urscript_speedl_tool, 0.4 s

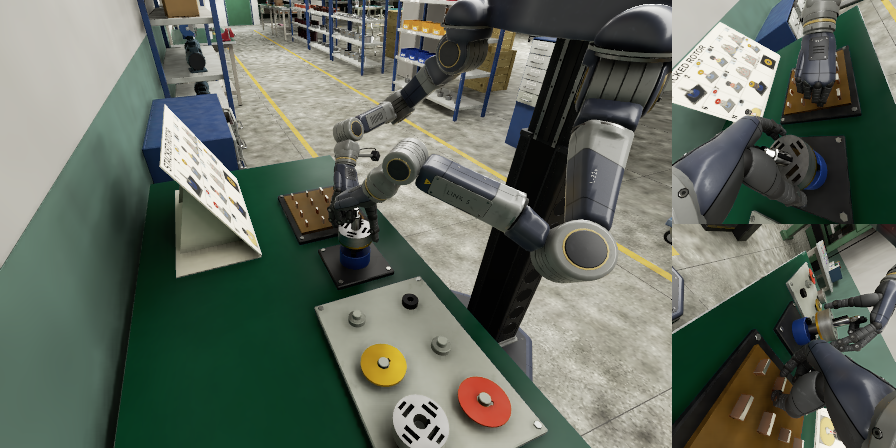R 6 541 817, -38 92 -14, 35 0 -94, 11, tips 15 29 124, 15 66 125, 6 43 74, -10 40 66, -22 39 60. L 41 469 648, 0 100 1, 80 0 -60, 90, tips 15 6 125, 24 -99 126, 7 -99 126, -10 -42 59, -22 -40 53. Base. Camera 564, -1 58 82, 100 1 0

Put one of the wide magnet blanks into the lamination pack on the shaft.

speedl(in_tool([-0.028, 0.005, -0.060, 0.02, 0.00, 0.06]), a=5) # right
rq_move(255) # right
set_thumb([0.002, 0.031, -0.008]) # right
set_index([0.005, -0.030, -0.008]) # right
set_middle([0.000, 0.000, -0.011]) # right
set_ring([0.000, 0.000, -0.011]) # right
set_little([0.003, 0.000, -0.008]) # right
speedl(in_tool([-0.001, 0.002, -0.035, 0.00, 0.00, 0.00]), a=5) # left
rq_move(13) # left
set_thumb([0.000, 0.000, 0.000]) # left
set_index([0.000, 0.000, 0.000]) # left
set_middle([0.000, 0.000, 0.000]) # left
set_ring([0.000, 0.003, 0.012]) # left
set_little([0.002, 0.004, 0.012]) # left
set_base([0.000, 0.000, 0.000])
